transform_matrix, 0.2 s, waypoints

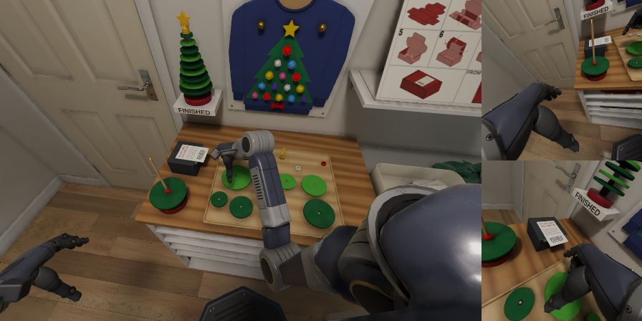R 527 -130 104, -1 22 -97, 100 9 1, 72, tips 15 -13 123, 15 105 124, 6 43 74, -10 40 66, -21 39 59. L 332 272 167, 0 -26 -97, -100 0 0, 96, tips 15 12 123, 21 -106 124, 4 -106 125, -13 -107 122, -28 -104 102. Base. Head -22 50. Camera 104 -28 656, 60 -24 -77, -37 -93 0
right matrix: -0.090 0.996 -0.007 0.527 0.970 0.089 0.224 -0.130 0.224 0.014 -0.974 0.104; gripper: 0.072; thumb: 0.015 -0.013 0.123; index: 0.015 0.105 0.124; middle: 0.006 0.043 0.074; ring: -0.010 0.040 0.066; little: -0.021 0.039 0.059
left matrix: -0.002 -1.000 -0.003 0.332 -0.966 0.003 -0.258 0.272 0.258 0.002 -0.966 0.167; gripper: 0.096; thumb: 0.015 0.012 0.123; index: 0.021 -0.106 0.124; middle: 0.004 -0.106 0.125; ring: -0.013 -0.107 0.122; little: -0.028 -0.104 0.102
base: 0.000 0.000 0.000
head: -0.384 0.872

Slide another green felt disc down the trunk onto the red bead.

right matrix: -0.090 0.996 -0.007 0.525 0.972 0.090 0.215 -0.169 0.215 0.013 -0.976 0.079; gripper: 0.071; thumb: 0.015 -0.012 0.123; index: 0.015 0.106 0.124; middle: 0.006 0.044 0.074
left matrix: -0.003 -1.000 -0.002 0.332 -0.965 0.003 -0.263 0.272 0.263 0.001 -0.965 0.167
base: 0.000 0.000 0.001
